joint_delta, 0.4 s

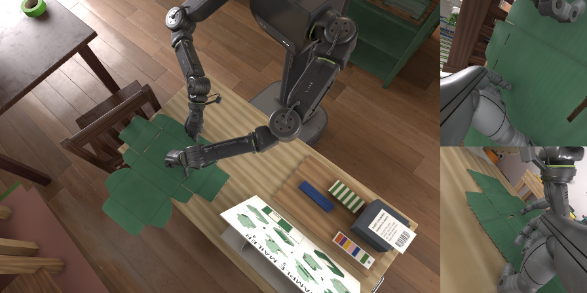R joints 58 29 -83 100 23 -46 50, 539 25 5, 21 16 -96, 77 58 26, 17, tips 13 19 90, 14 61 92, 5 36 63, -8 34 56, -18 33 50. L joints 72 20 -85 52 99 -41 -65, 678 69 11, 35 5 -94, -20 98 -2, 61, tips 12 11 103, 13 -88 104, 5 -37 62, -8 -33 56, -18 -33 50. Torso joints 672. Base. Camera 694 531 1071, -17 -36 -92, -77 63 -11

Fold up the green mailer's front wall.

R478490513467447551515501t501500500i500500500m500499500r500500499l500500500 L493486498474503495488485t511492502i505513503m500500500r500500500l500500501 T499 B500500500
